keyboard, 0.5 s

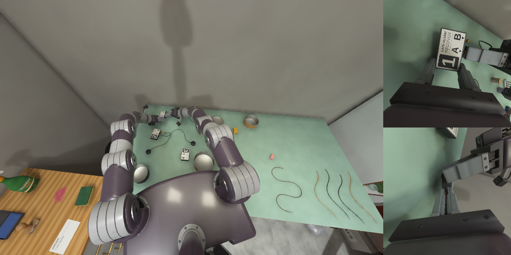R -190 781 641, -86 46 23, -51 -82 -27, 8. L -240 805 609, 51 73 44, 86 -47 -22, 54. Base. Camera 845, 0 83 56, 100 0 0

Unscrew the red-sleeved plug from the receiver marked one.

R> d1 i14 q8 l4 x8 L> x10
